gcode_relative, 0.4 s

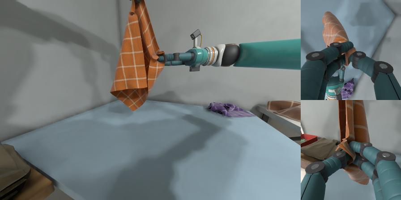R 549 -77 233, 0 100 -6, 100 0 0, 0, tips 0 -5 146, 12 5 147, -12 3 147. L 548 5 406, 37 17 -91, 93 0 37, 0, tips 0 -1 144, 12 -4 146, -12 -7 148. Base. Head -5 15. Camera 195 -8 189, 96 -8 -26, -9 -100 0

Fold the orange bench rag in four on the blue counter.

T1 G91 G1 X-0.3 Y3.3 Z-0.6
T1 M100 (thumb) 0.0 -8.6 5.2
T1 M100 (index) 0.0 7.7 3.1
T1 M100 (middle) 0.0 8.2 3.4
